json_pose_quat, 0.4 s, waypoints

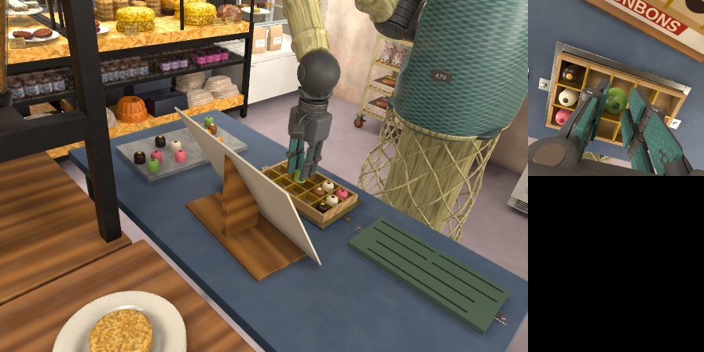R 736 -118 98, 0 -1 -100, -9 -100 1, 26. Camera 1456 272 586, -69 -48 -54, -61 78 10
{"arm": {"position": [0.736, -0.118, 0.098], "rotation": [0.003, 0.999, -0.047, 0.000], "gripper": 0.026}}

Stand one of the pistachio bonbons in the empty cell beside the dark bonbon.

{"arm": {"position": [0.738, -0.084, 0.072], "rotation": [-0.002, 0.998, -0.059, 0.002], "gripper": 0.022}}
